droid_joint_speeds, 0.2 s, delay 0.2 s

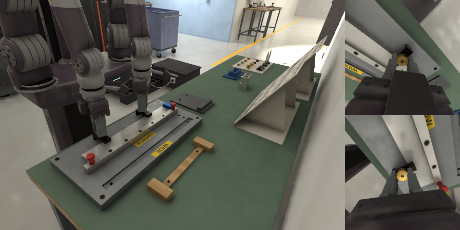R joints -11 6 30 126 0 18 118, 310 -142 48, 0 0 -100, 95 -30 0, 27. L joints -28 10 28 121 0 20 -120, 308 58 48, 0 0 -100, -54 84 0, 29. Torso joints 738. Base. Camera 799 -440 453, -48 69 -54, 80 60 5

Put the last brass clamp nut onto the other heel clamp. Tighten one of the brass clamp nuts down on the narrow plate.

[0.03, 0.00, 0.00, 0.00, 0.01, 0.00, 0.99, 1.00, -0.01, 0.01, 0.00, -0.02, -0.01, 0.01, -1.03, 1.00, 0.000, 0.000, 0.000, 0.00]
